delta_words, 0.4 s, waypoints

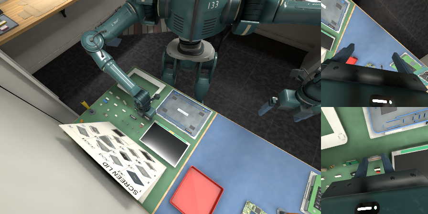R -109 779 354, 0 100 0, 80 0 -60, 39. L 411 510 230, 0 100 0, 97 0 -23, 110. Base. Camera 802, -4 88 47, 100 4 0

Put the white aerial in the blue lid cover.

R right 33 up 26 away 9 close 39
